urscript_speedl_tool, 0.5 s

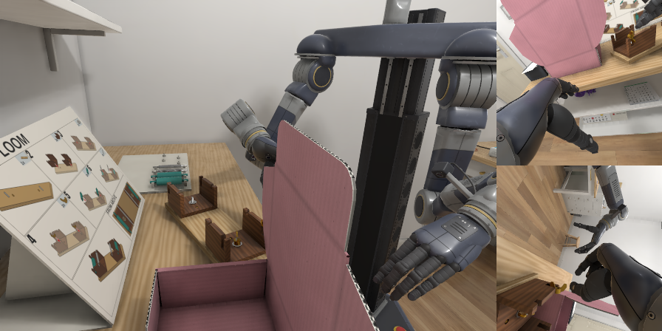R 71 270 542, -12 60 -79, 99 -2 -16, 5, tips 15 32 125, 15 61 125, 6 44 74, -10 41 66, -21 39 60. L 273 343 415, -35 93 10, 82 25 51, 96, tips 15 12 123, 21 -106 124, 4 -106 125, -13 -107 122, -28 -104 102. Base. Camera 391, 1 34 94, 100 -3 0

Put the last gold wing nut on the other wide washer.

speedl(in_tool([-0.029, -0.015, 0.020, 1.07, -0.22, 0.62]), a=5) # right
rq_move(239) # right
set_thumb([0.000, 0.000, 0.000]) # right
set_index([0.000, 0.000, 0.000]) # right
set_middle([0.000, 0.000, 0.000]) # right
set_ring([0.000, 0.000, 0.000]) # right
set_little([0.000, 0.000, 0.000]) # right
speedl(in_tool([0.000, 0.000, 0.000, 0.00, 0.00, 0.00]), a=5) # left
rq_move(0) # left
set_thumb([0.000, 0.000, 0.000]) # left
set_index([0.000, 0.000, 0.000]) # left
set_middle([0.000, 0.000, 0.000]) # left
set_ring([0.000, 0.000, 0.000]) # left
set_little([0.000, 0.000, 0.000]) # left
set_base([0.000, 0.000, 0.000])
